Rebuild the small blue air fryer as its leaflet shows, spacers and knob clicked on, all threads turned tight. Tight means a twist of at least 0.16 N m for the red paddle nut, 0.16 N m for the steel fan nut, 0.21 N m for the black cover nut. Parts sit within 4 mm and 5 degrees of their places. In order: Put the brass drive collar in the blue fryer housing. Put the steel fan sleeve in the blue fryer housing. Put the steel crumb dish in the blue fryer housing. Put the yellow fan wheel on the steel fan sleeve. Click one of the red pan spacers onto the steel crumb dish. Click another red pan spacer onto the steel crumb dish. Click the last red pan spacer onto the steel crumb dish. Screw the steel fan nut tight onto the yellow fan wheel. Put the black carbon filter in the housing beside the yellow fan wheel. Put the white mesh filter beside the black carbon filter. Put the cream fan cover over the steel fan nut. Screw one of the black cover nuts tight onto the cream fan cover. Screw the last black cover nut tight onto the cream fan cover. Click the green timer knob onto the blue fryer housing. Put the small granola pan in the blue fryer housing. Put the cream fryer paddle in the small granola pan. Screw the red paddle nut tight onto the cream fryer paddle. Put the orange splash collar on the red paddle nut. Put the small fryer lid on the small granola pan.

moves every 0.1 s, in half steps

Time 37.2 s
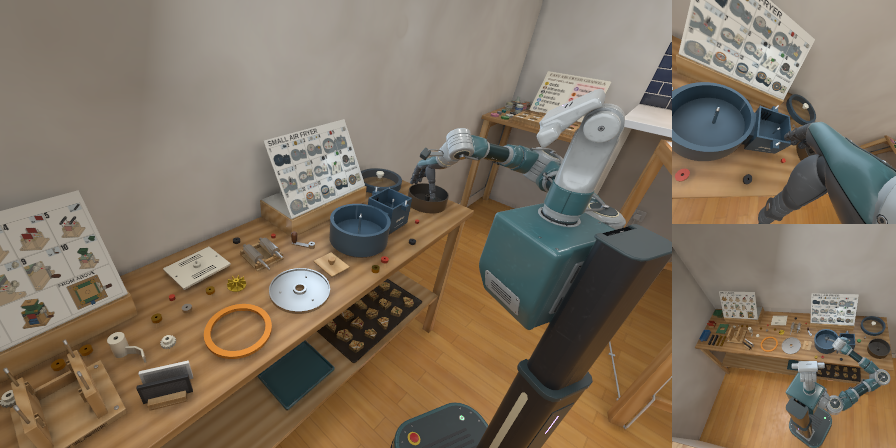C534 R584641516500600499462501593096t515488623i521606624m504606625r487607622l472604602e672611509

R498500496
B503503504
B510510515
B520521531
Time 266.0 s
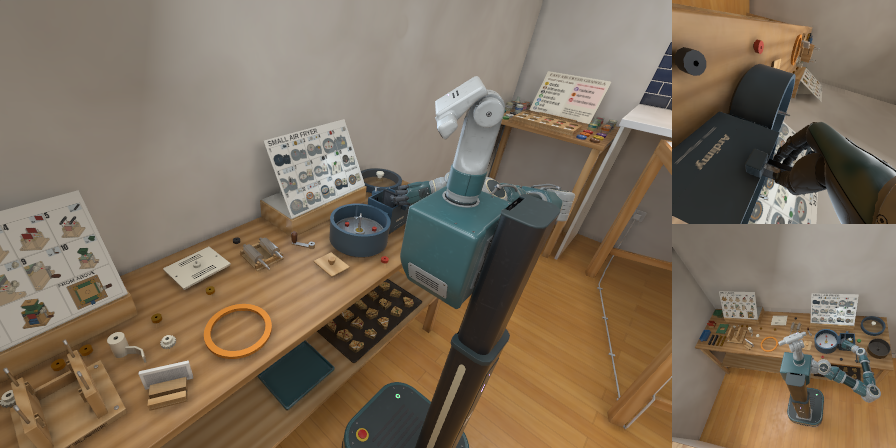C534 R569669547432543560433499426006t515536625i524556626m506558626r490540566l478539559e680634489

Rt500501499i500499499m500495500
R499500498t500509497i499494498m500497498
Rt502519493i498490496m500494496r500501498l501501498
Rt503528488i497486494m500490494r500500497
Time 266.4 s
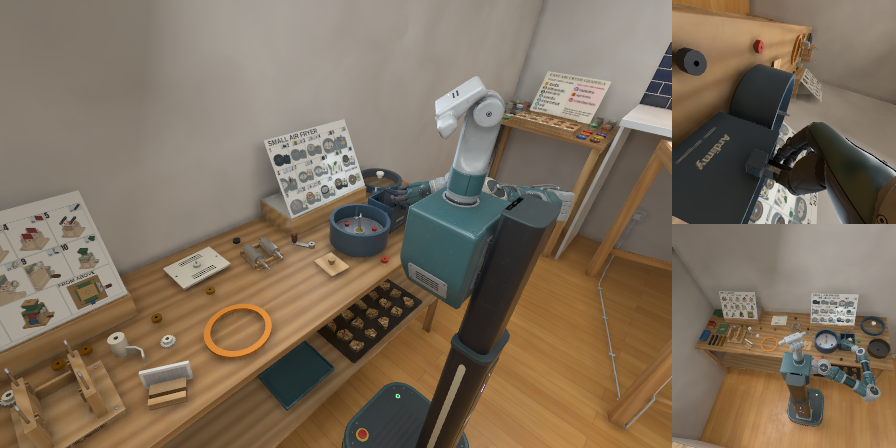C534 R569669547432543560433499426003t515537625i525555626m506556625r490540565l479539558e680634489

Rt503529488i496485494l501501497
Rt503528488m499489495r500500497
Rt504527488i496486494m498489494r500500497l500500498
Rm498488494r500500497l500500498
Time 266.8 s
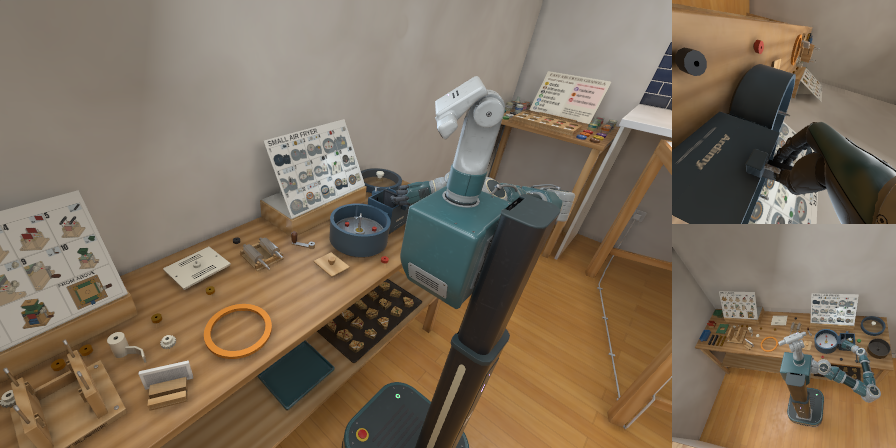C534 R569669547432543560433499426002t514538625i524555626m506556625r490540561l479540555e680634489

Rr500500497l500500498
R499488498
R497472499r500501497l500501498
R497454497
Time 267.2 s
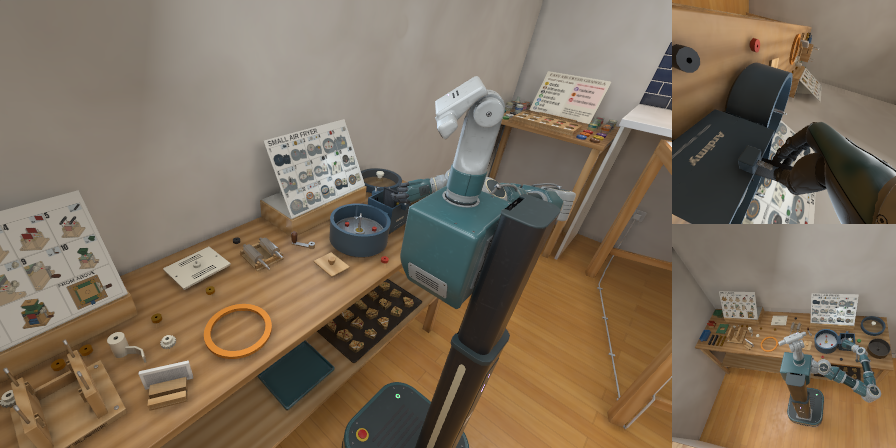C534 R569665547432543560433499426002t515538625i525554626m506556625r490541558l479541553e680633489

R497440497
R498432496t505527488r499501498l500501498
R498432496
R496438500495500493500
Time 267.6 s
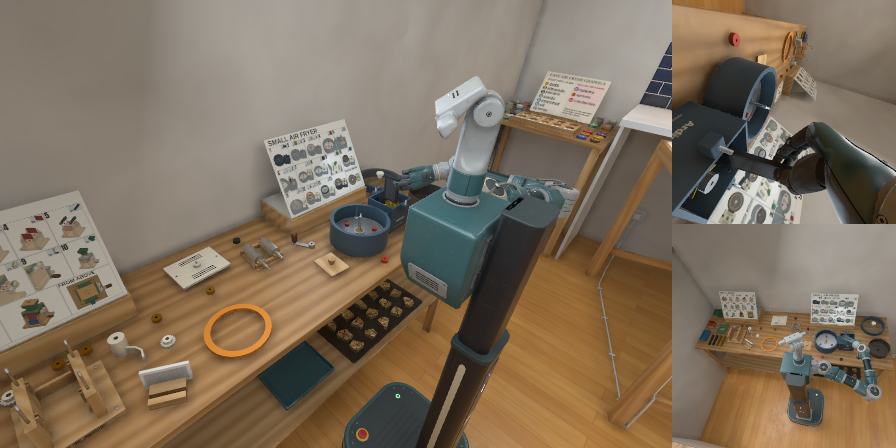C534 R568652547433543560433499426002t515538625i525554626m506556625r490541556l478542551e680630489

R488452503488502481500r500502499
R483464507483504474500
R480472508482506471500
R481478508481508469500
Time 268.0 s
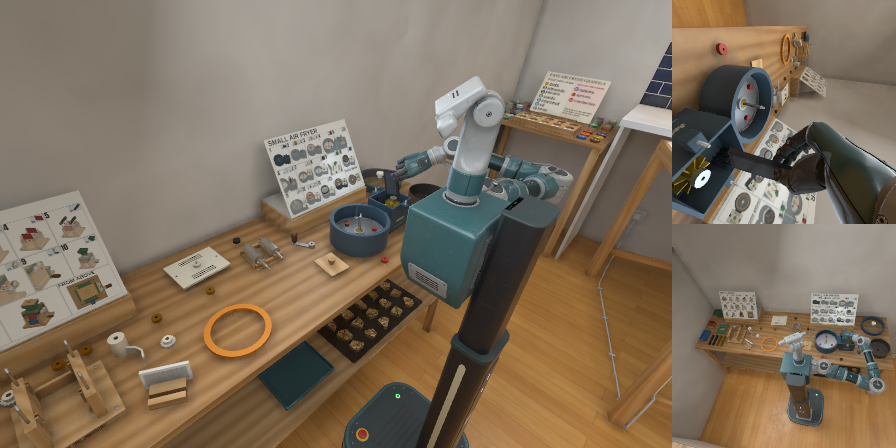C534 R566645549445562555431503428002t515538625i525554626m506556625r490543556l478542551e677621498

R481482506481508469500
R481484508481508469500
R481488508479508470500
R481492508479506470500
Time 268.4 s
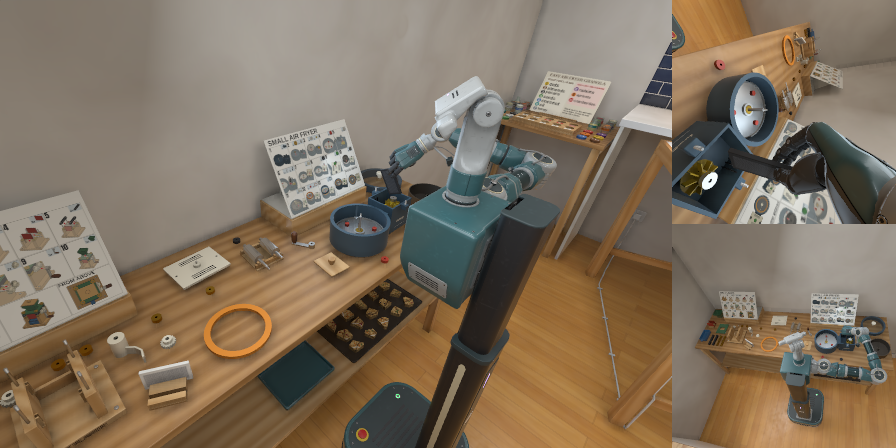C534 R563643551464580547428509431002t515538625i525554626m506556625r490543556l478542551e668615510

R481494508482506471500
R481496506482506471500
R483498505481506469500
R481502508481506469500
